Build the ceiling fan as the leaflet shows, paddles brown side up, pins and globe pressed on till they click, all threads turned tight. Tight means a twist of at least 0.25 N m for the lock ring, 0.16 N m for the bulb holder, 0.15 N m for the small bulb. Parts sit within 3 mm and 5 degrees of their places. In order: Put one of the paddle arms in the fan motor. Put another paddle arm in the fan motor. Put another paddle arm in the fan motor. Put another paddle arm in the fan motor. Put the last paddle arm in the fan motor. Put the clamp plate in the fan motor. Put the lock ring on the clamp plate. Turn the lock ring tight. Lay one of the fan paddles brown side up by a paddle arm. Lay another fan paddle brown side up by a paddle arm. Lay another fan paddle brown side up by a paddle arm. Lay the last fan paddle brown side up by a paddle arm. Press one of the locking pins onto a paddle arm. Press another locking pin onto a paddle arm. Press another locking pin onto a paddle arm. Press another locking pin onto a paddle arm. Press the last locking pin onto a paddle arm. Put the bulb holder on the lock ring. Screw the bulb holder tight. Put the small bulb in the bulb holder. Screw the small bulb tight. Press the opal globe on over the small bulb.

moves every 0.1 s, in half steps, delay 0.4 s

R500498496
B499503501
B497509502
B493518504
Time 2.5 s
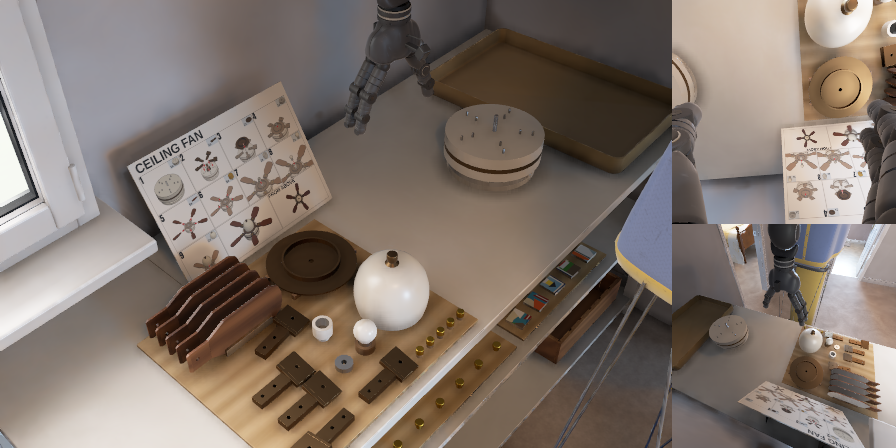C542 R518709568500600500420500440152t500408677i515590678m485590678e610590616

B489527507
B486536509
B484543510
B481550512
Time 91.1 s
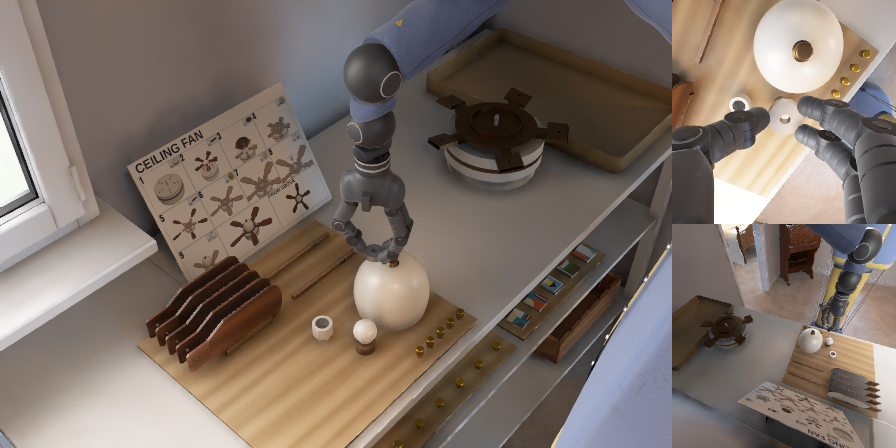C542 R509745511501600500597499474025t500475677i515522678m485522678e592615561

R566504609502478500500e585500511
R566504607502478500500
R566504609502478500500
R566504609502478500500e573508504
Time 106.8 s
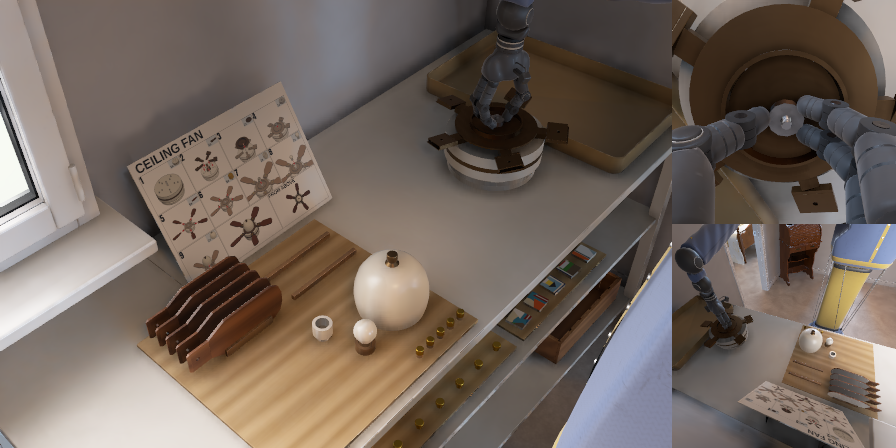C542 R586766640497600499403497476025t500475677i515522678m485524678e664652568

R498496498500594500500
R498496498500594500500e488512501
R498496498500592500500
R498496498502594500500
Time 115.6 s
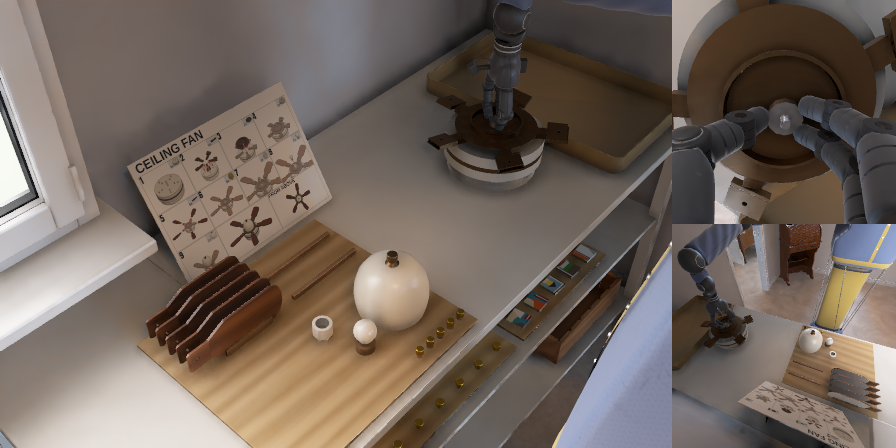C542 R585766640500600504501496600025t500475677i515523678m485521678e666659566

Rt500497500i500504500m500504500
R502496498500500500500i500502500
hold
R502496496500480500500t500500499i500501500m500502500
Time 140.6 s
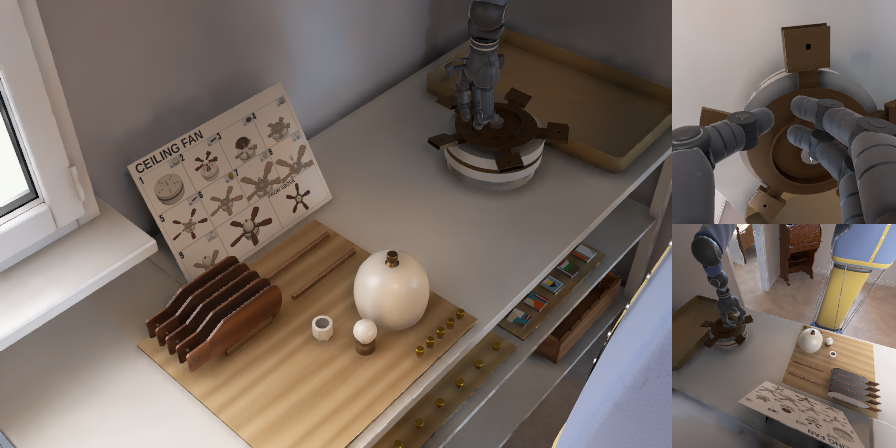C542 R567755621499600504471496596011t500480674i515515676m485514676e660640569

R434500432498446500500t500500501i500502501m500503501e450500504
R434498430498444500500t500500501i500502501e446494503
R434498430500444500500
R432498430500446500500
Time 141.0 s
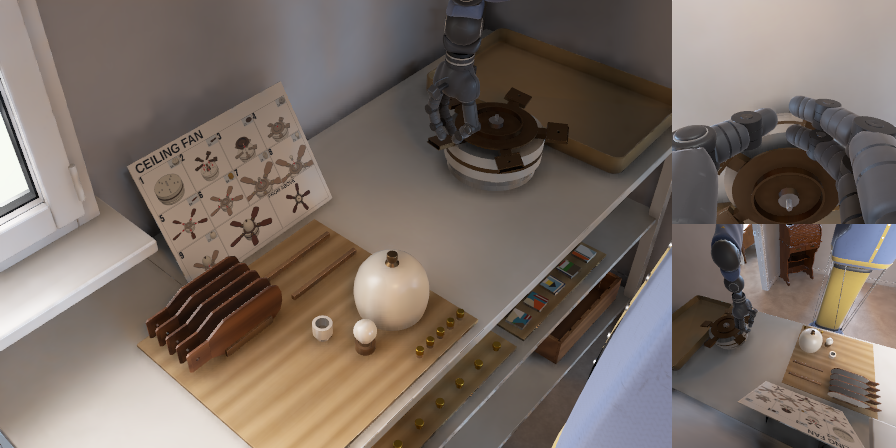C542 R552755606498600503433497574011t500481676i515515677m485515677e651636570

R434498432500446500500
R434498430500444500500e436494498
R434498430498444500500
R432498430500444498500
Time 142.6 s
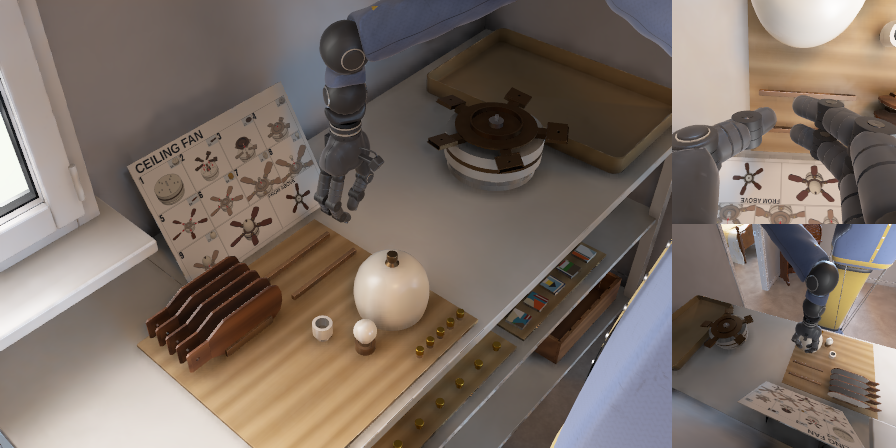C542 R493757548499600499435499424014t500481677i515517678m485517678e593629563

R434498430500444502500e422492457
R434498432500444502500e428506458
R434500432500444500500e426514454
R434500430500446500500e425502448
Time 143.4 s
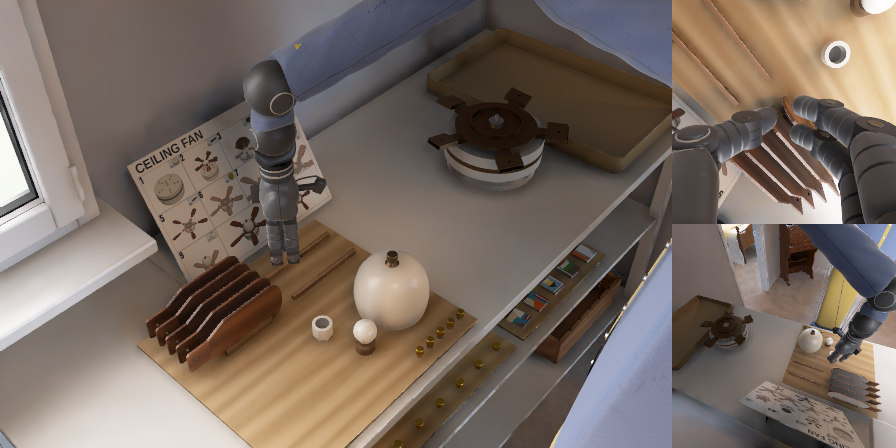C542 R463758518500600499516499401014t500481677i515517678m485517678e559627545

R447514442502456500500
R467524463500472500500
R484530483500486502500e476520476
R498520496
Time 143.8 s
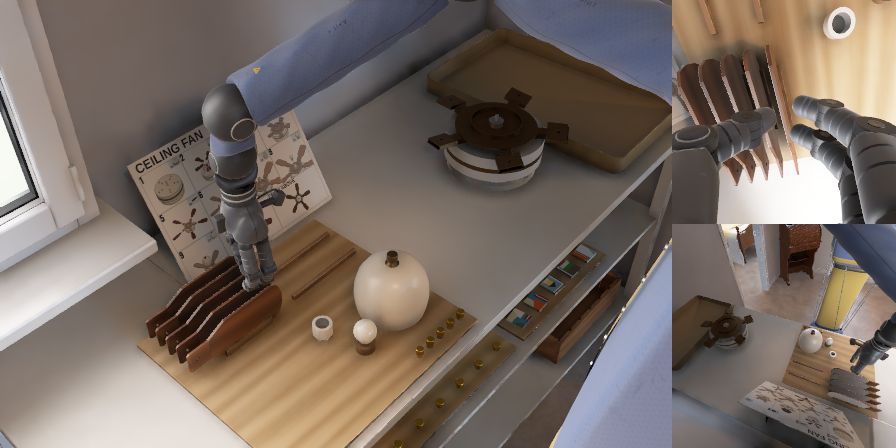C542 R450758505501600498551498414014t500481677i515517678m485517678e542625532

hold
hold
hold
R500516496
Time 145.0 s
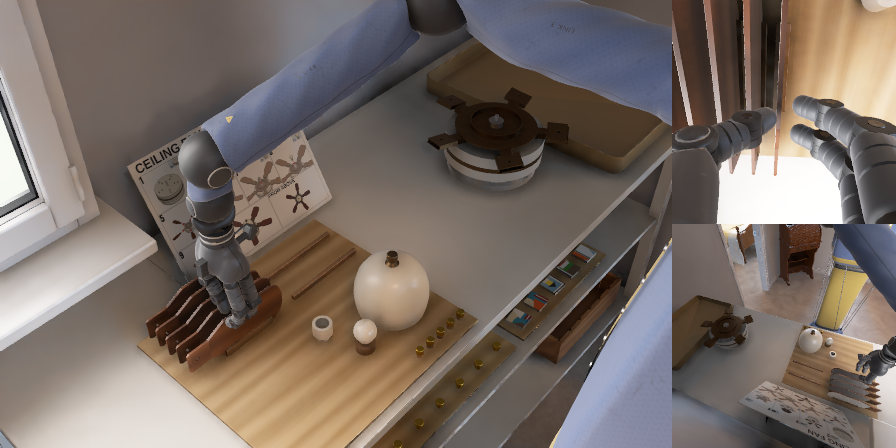C542 R440773495501600499573499431014t500481677i515517678m485517678e532633522

hold
hold
Rt500504500i500496500m500496500
Rt500505500i500495500m500495500
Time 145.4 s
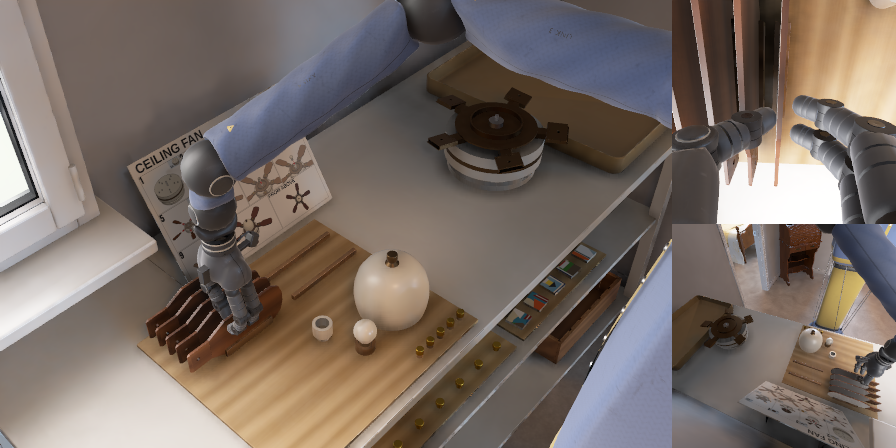C542 R441777495501600499572499431014t500481677i515517678m485517678e532636522

Rt500505500i500495500
Rt500505500i500495500m500495500
Rt500505500i500495500m500495500
Rt500501500i500494500m500495500
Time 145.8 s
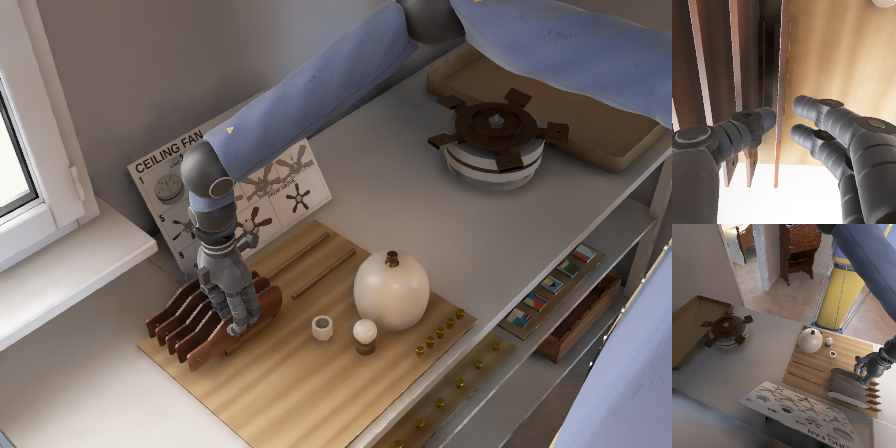C542 R441777495501600499572499431013t500482677i515517678m485517678e532636522

Rt500515493i500489495m500489495
Rt500529482i500478488m500478488
Rt500540472i500470481m500470482
Rt500539474i500471483m500471483
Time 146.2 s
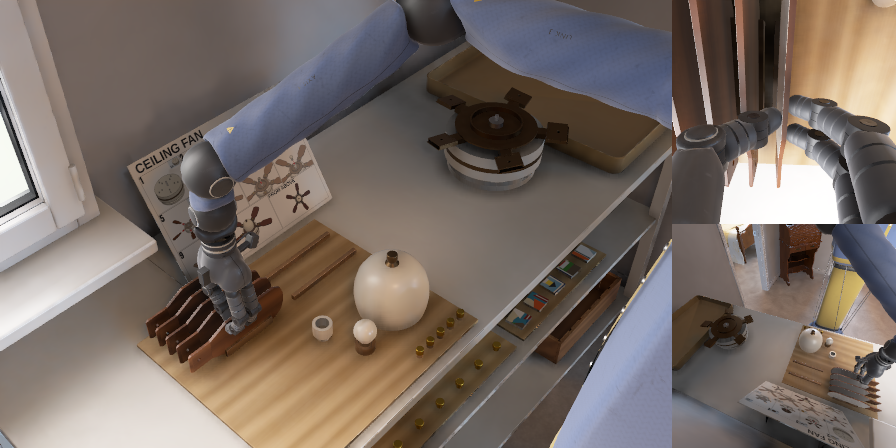C542 R440777495501600499572499431002t500487677i515512679m485512678e532636522

Ri500470483
Rm500470483
hold
R500494498
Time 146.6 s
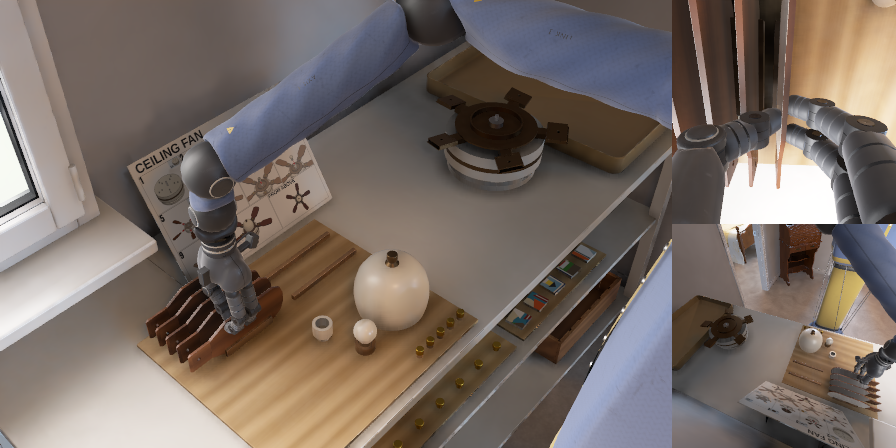C542 R441777495501600499572499431000t500489676i515509678m485510677e532636522

R500476498
R502452498
R506420503500506498500
R513402513496514496500e517446515
R523404528489528493500
R534422543485542489500
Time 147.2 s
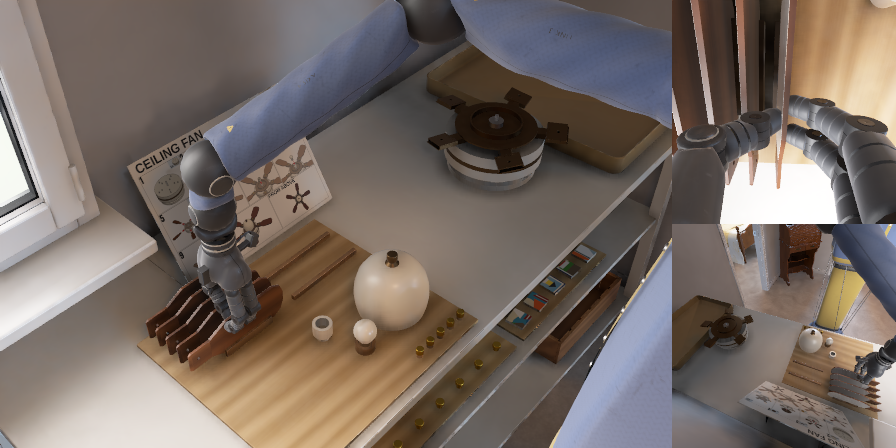C542 R440775495500600499572499431000t500489676i515509678m485510677e532635522

R541452553483550487500
R541476557481552488500
R541492557479552490500
R543498556479552492500
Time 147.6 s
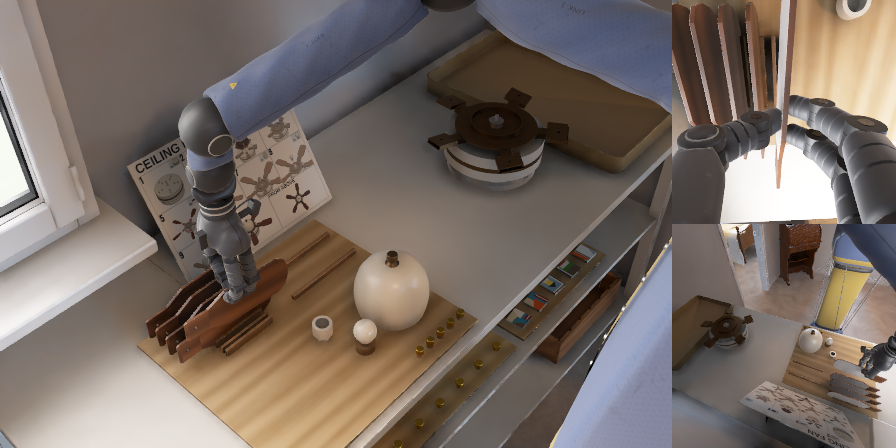C542 R443756498502600496564495423000t500489676i515509678m485510677e538624527

R545502554479552494500
R545504552480552498500e585546559
R543504552478552500500e594550560
R545504552478552502500e605556557
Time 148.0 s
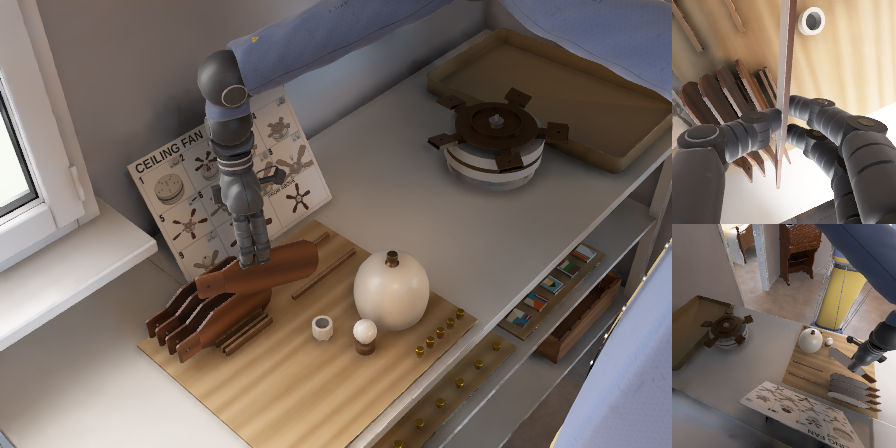C542 R452750510505598480530479407000t500489676i515509678m485510677e550627539

R545504554478552504500e613556554
R545504552481550508500
R547506552481552510500
R547504550481552512500
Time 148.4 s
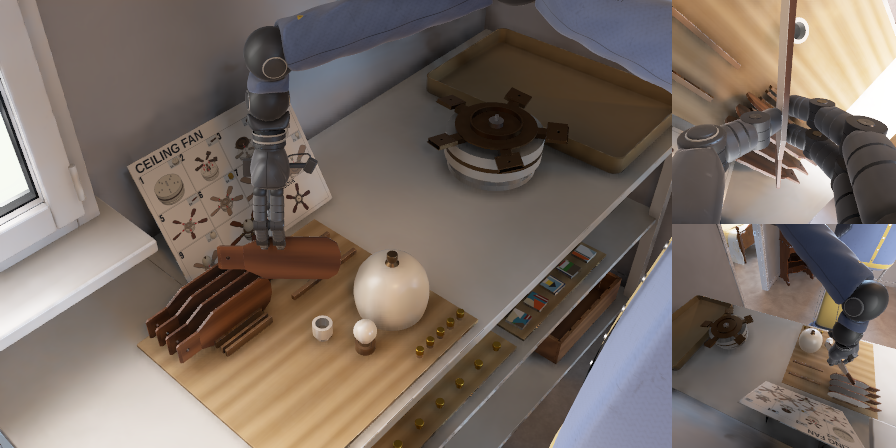C542 R460751521498594466496466406000t500489676i515509677m485510677e570637553

R547504550481552514500
R545504550483550514500
R545506550485552515500
R544504548488552519500e639548500
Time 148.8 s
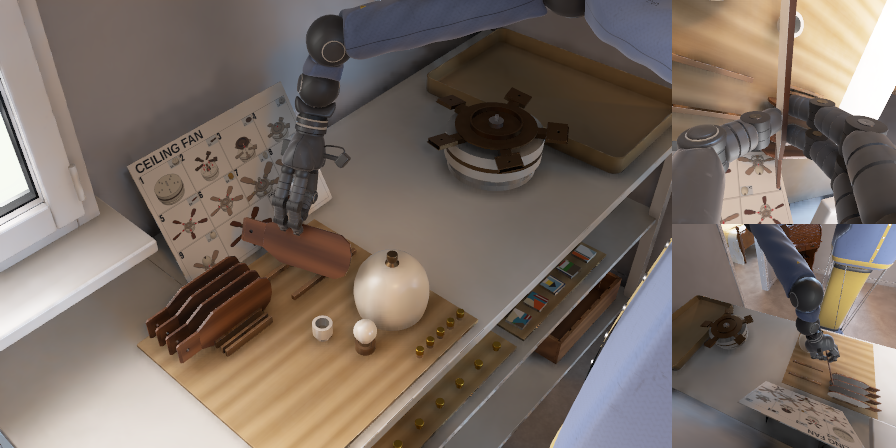C542 R470752533479588456463452421000t500489676i515509677m485510677e598649564

R546506548488552521500
R546504546490552521500
R544506546492552521500
R544506546494552523500
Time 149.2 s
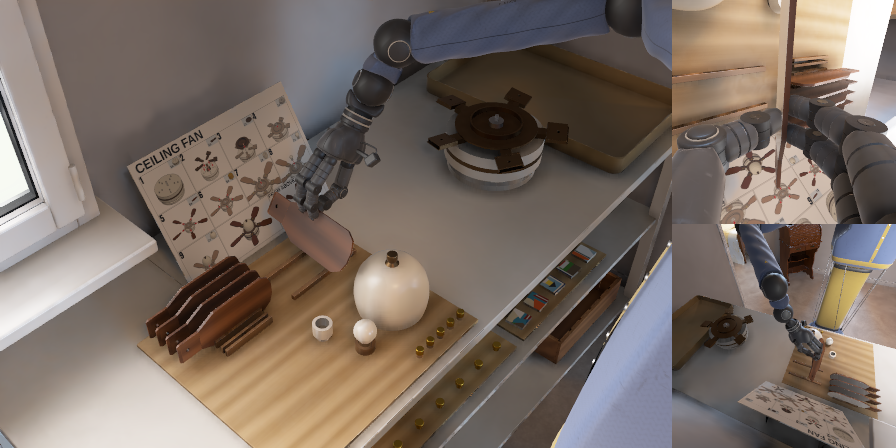C542 R480754547451578460440437451000t500489676i515509677m485510677e629662568

R542506544498552522500
R542506544500552524500e584530473
R540506543502552524500e570528474
R542508544504554524500e556534473
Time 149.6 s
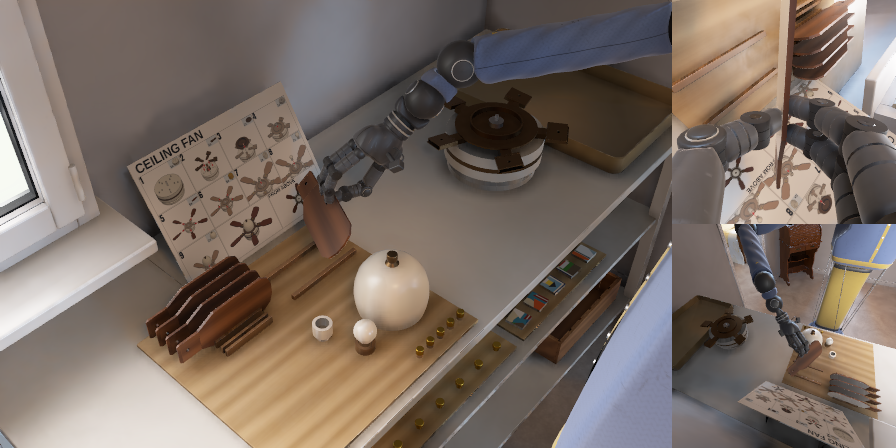C542 R488755557431568476436427478000t500489676i515509677m485510677e657670566

R540508545506554524500
R538508545508552521500
R538508543510552521500
R538508545512554521500
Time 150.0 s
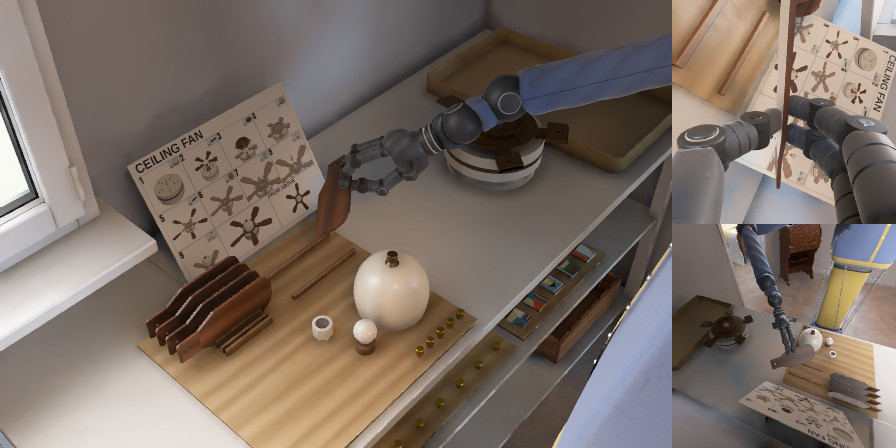C542 R499756570416554509447416506000t500489676i515509677m485510677e675676560

R538508543516554519500e470574481
R536508543518554517500e450580480
R534512543517554515500e434592476
R532514541517552513500e419598471
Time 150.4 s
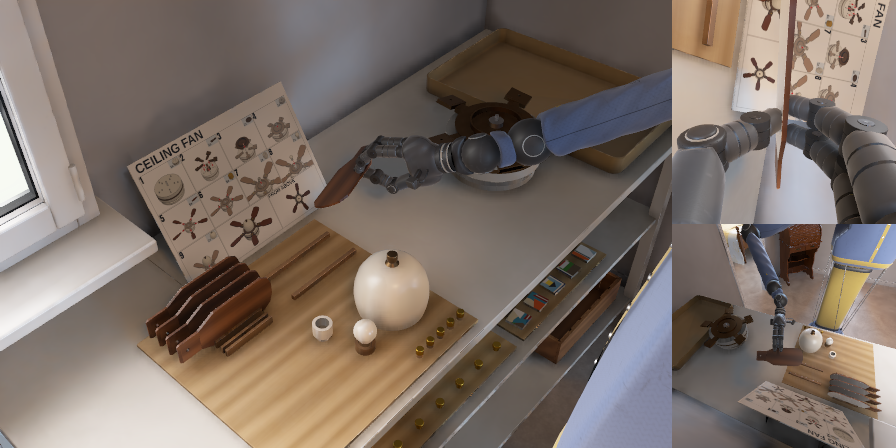C542 R508758582419539544466408519000t500489676i515509677m485510677e682685555

R527528534517546509500e413596469
R522542526515538507500e413590466
R513548513510526503500e433570470
R502540502506514501500e456544478
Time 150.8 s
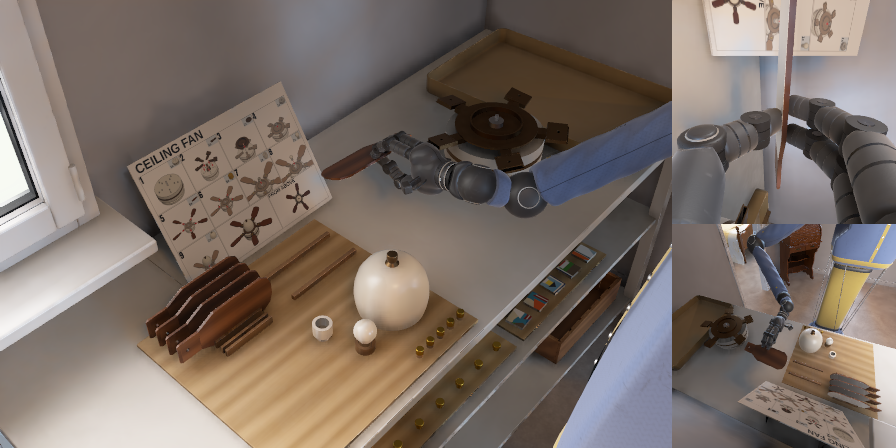C542 R517759594438524575485403519000t500489676i515509677m485510677e674700551

R498524496504506500500t500537476
hold
R497500494
hold
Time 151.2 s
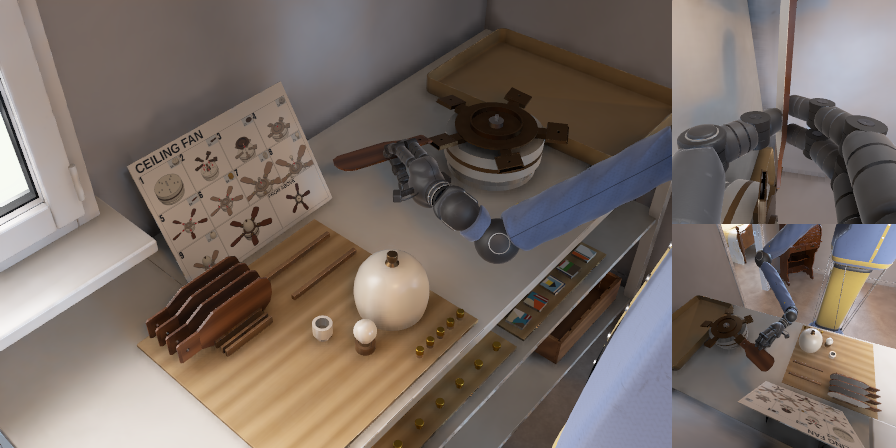C542 R523767601459515590495401514000t500489676i515509677m485510677e660717545

hold
hold
R498496496
hold
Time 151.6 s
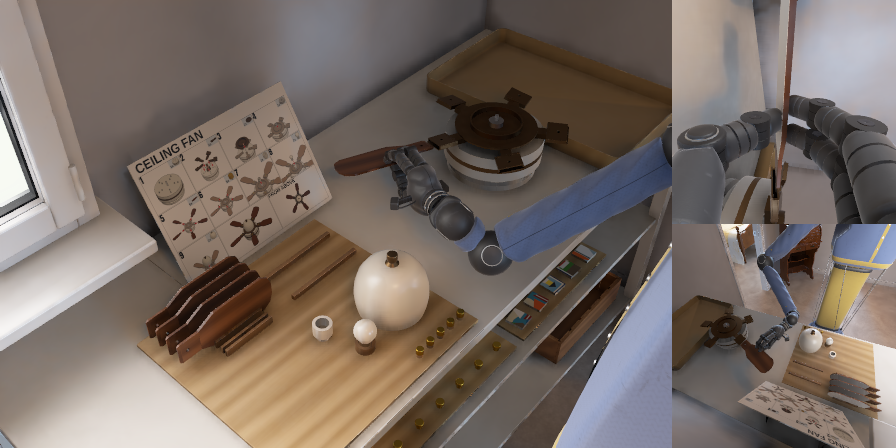C542 R523771601461513591495401512000t500489676i515509677m485510677e657720543

hold
R500496498
hold
hold
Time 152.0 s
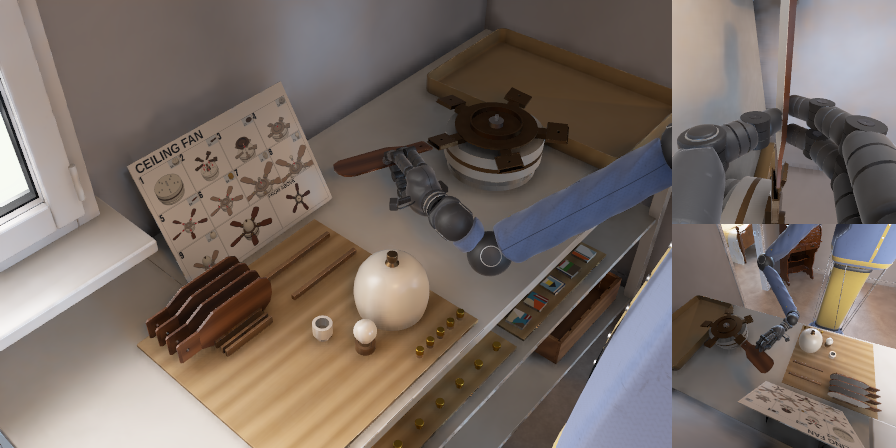C542 R523771601461513591495401512000t500489676i515509677m485510677e657720543

R502500496504500502500
R506502495506498501500
hold
R504496498502500502500
R506496499
R510496503
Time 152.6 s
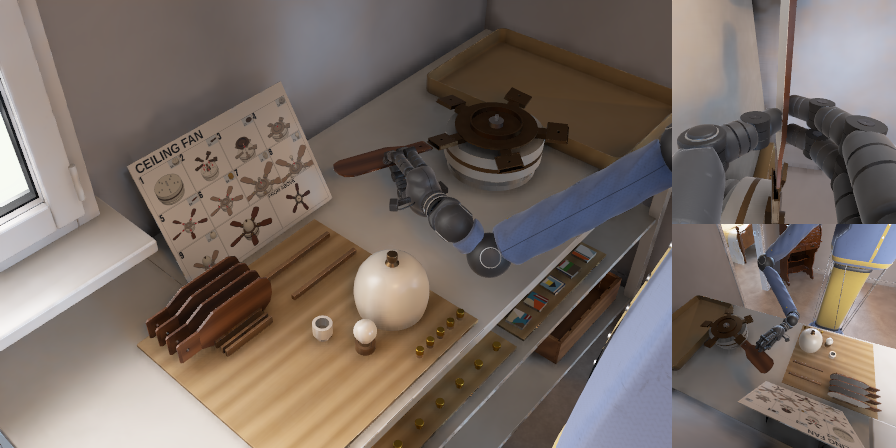C542 R523771601461512591495401511000t500489676i515509677m485510677e656720543

R514496505
R516496505
R520496504
R525496506
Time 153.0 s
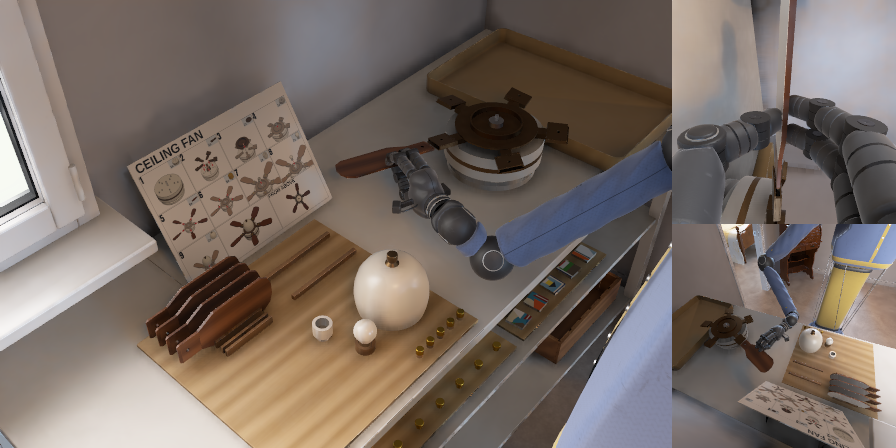C542 R524772602460510591496401509000t500489676i515509677m485510677e657721542

R527496510
R527496510e523482508
R523496506
R519496506
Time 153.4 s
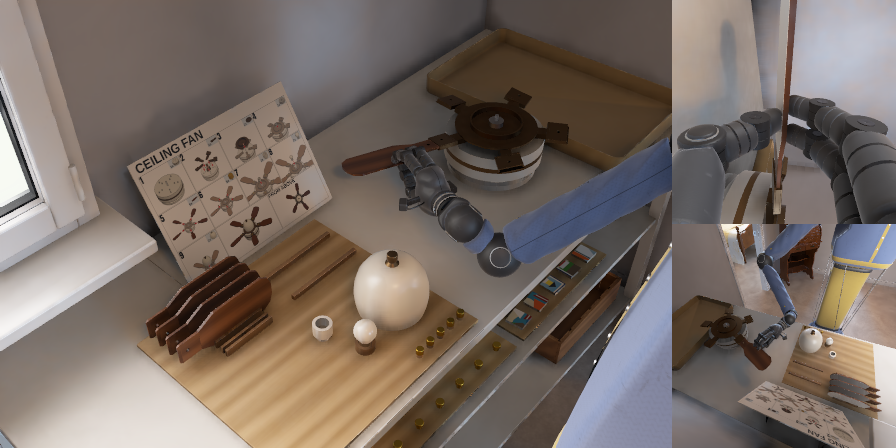C542 R528772603460510591496401509000t500489676i515509677m485510677e661719543

R516496505
R512496501
R506496499
hold
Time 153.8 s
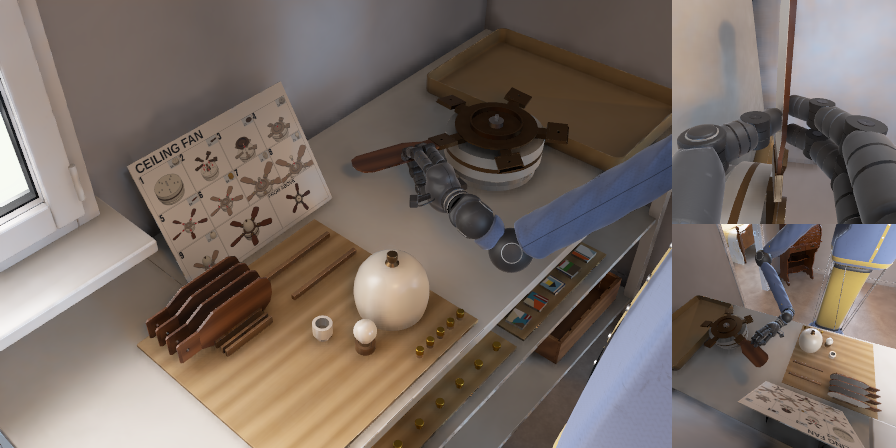C542 R534771606460510591496401510000t500489676i515509677m485509677e665716544

hold
hold
hold
hold
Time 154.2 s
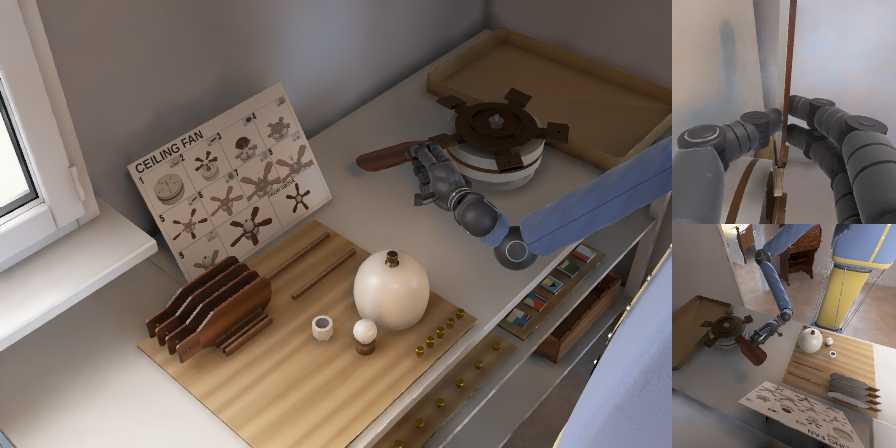C542 R536771607460510591496401510000t500489676i515509677m485510677e668715544

R502496498
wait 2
Rt500520490i500484492m500484492
Rt500501500i500499500m500499500
Rt500499500i500501500m500501500
Rt500497500i500502500m500502500
Rt500497499i500503499m500503499
Rt500496500i500506500m500505500
Rt500495500m500505500
Rt500496500
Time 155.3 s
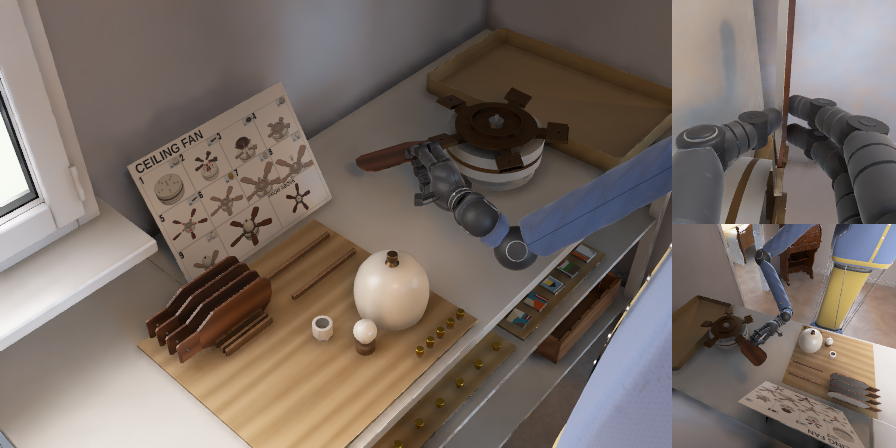C542 R536771607460510591496401509002t500487677i515511678m485512678e668715544

R505494486t500498500
R513492467
R511490447496492498500t500501500e526486502
R498486430492478495500e547456514
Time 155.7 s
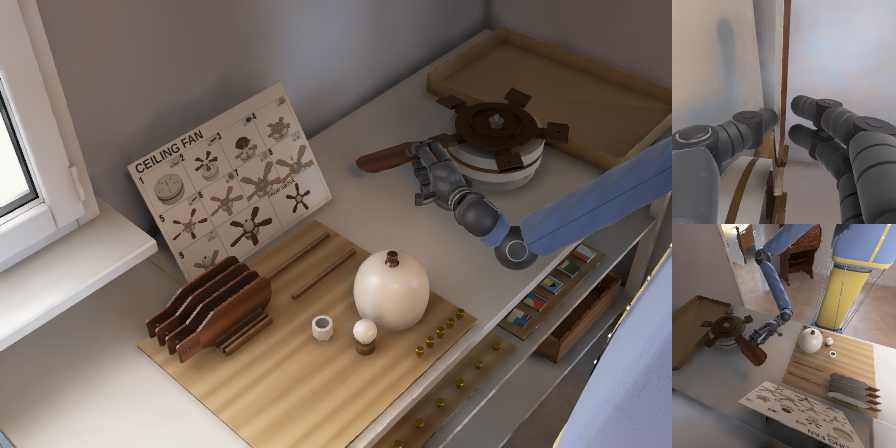C542 R536771607460510591496401509012t500482676i515516678m485516678e668715544

R478484430487462493500
R461486439485452491500
R453490448485446487500
R449490450482444483500
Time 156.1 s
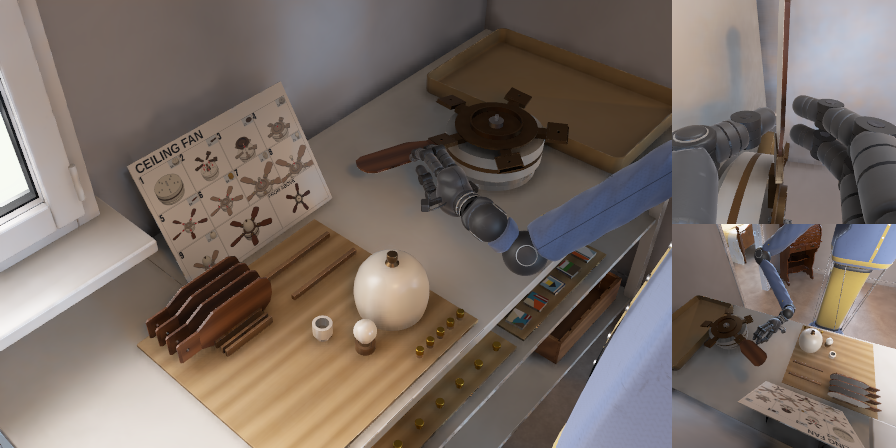C542 R538770599456513589494401512014t500481676i515517678m485517678e671715544

R449490450484442481500e541402529
R450490452486442481500e522414526
R448490452486442479500
R448488452488442477500
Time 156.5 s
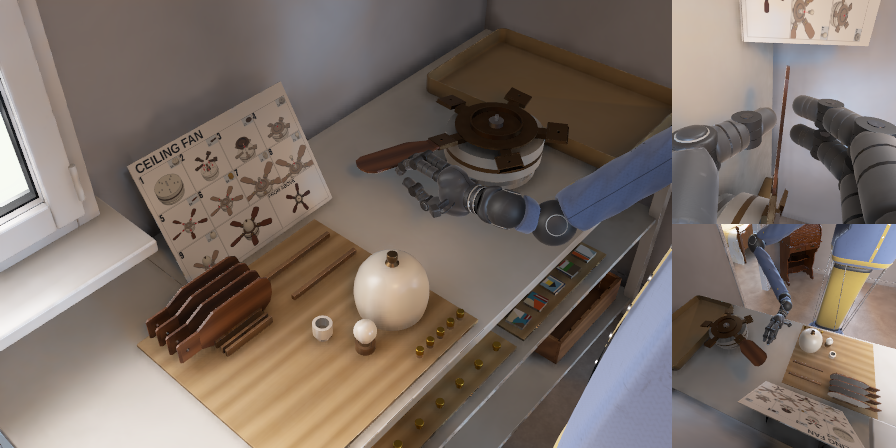C542 R530769587434523572484403517014t500481676i515517678m485517678e683699549

R448488452492444477500
R448488454494444476500
R446488455496444476500e437466532
R444488455498444474500e417468535
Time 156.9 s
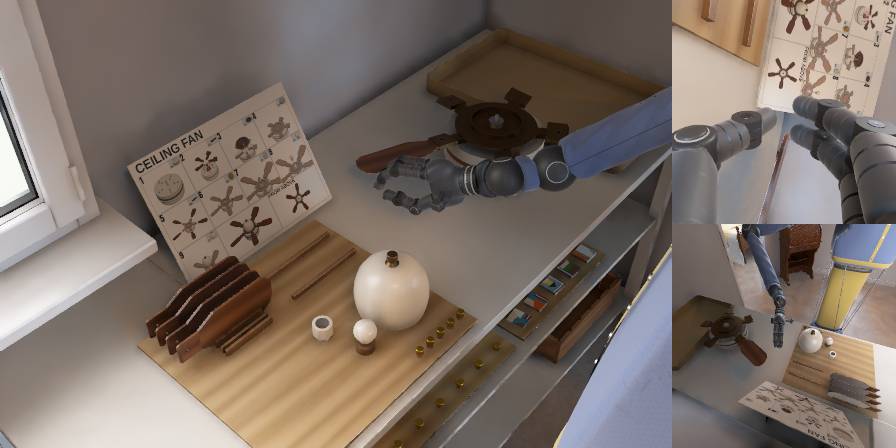C542 R518768576416539538464408515014t500481676i515517678m485517678e687683554

R444488453500444474500e403470535
R442486453504444476500e388472532
R442486453506446477500e374470529
R441486451508446477500e360462526
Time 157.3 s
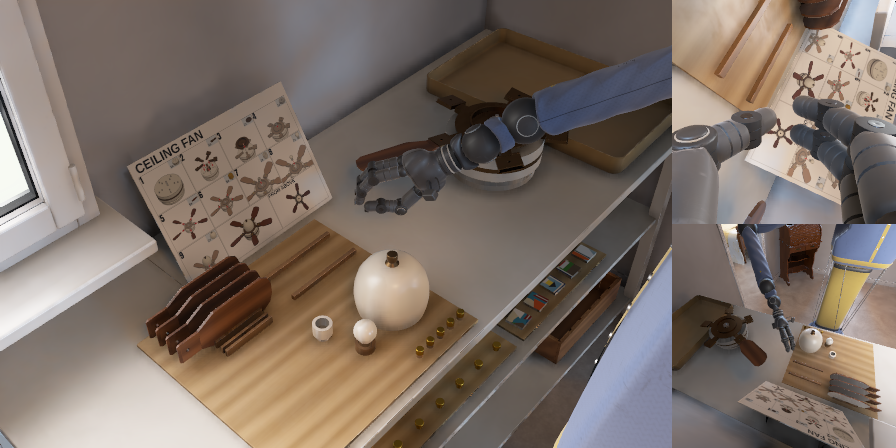C542 R505766564417555498445417497014t500481676i515517678m485517678e679675559

R441486451510444477500
R439488451512446479500
R439488449514446481500
R441488449517446482500
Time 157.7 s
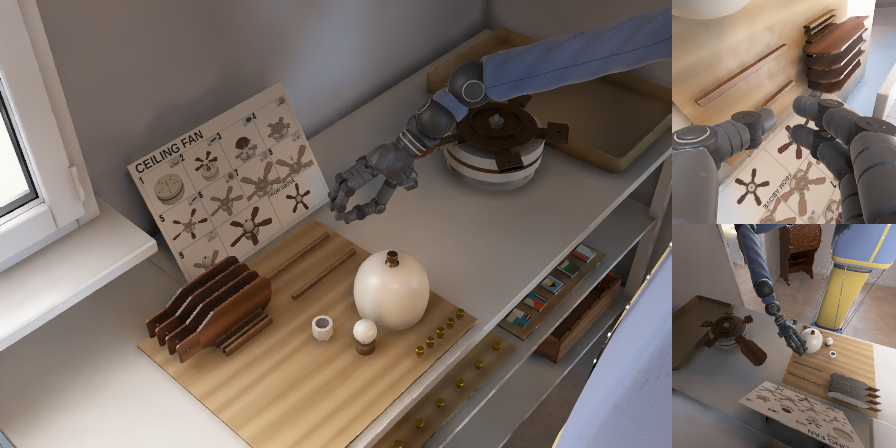C542 R493765554433568470438427471014t500481676i515517678m485517678e657669566

R441486447519446484500
R439486445521446486500e326434465
R439486447523446488500e329432453
R439488447523446490500e334438440
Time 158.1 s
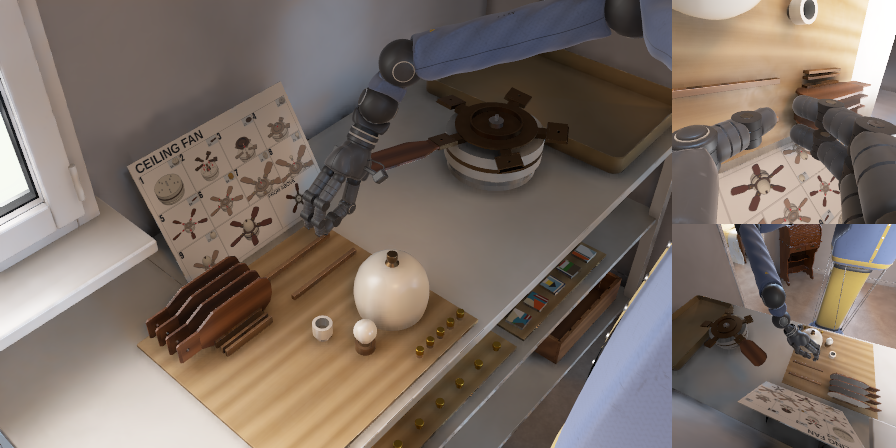C542 R481764543459579455447439441014t500481676i515517678m485517678e625660568

R443490447523448492500e346446433
R443488445524448496500e359448426
R443488445524448498500e367452423
R445490445524448500500e378454418
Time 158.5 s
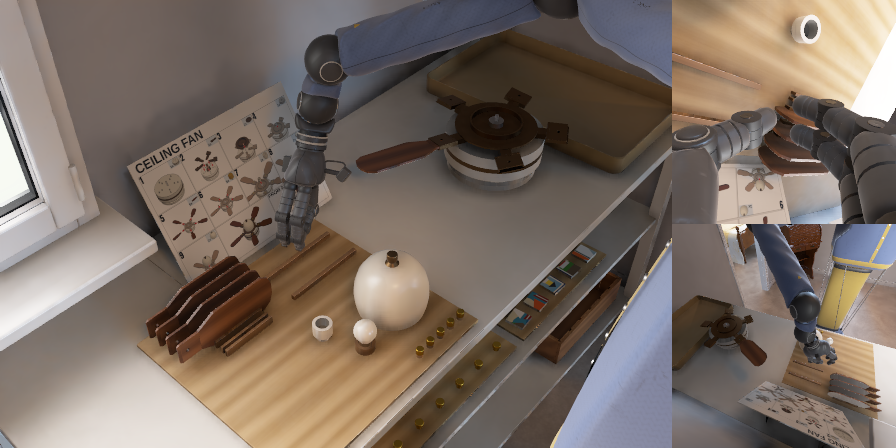C542 R469762532484588456472453416014t500481676i515517678m485517678e590647562

R443488445522448502500
R445490445522448504500
R447492444523448508500
R449492444521448510500
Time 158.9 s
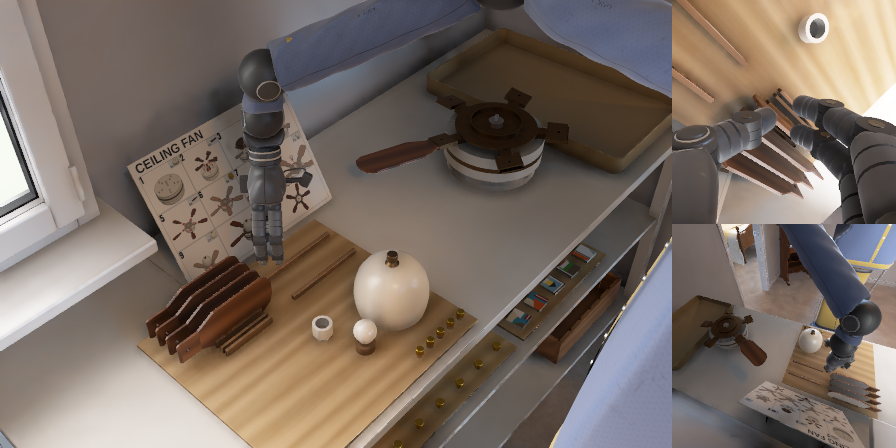C542 R457761521502595468507468405014t500481676i515517678m485517678e561636547

R451494446519450510500
R451502448517450513500
R460514459513462511500
R480526478509480507500
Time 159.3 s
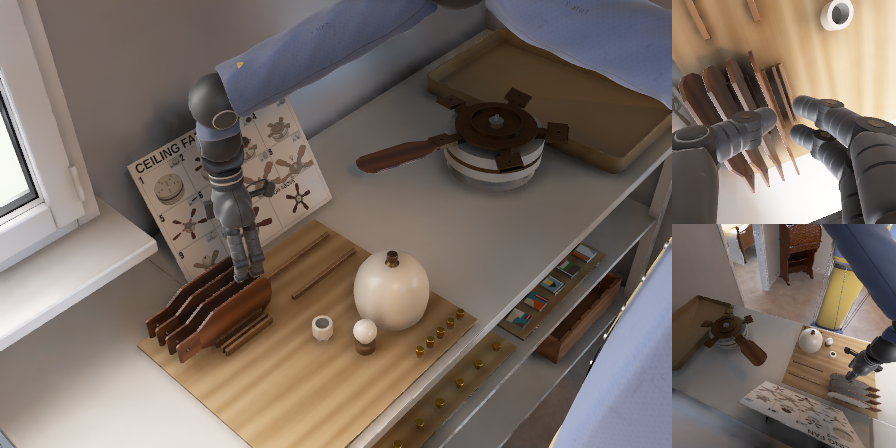C542 R445760510507599486545485412014t500481676i515517678m485517678e541626531

R493526489504492504500
R500512496
hold
hold
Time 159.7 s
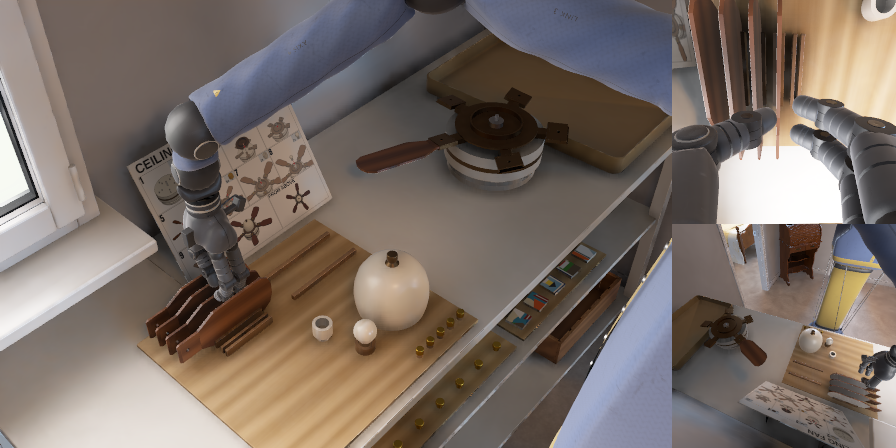C542 R435762501502600498571498430014t500481676i515517678m485517678e530622519

hold
R500514498e491514491
R500532498
R502540498
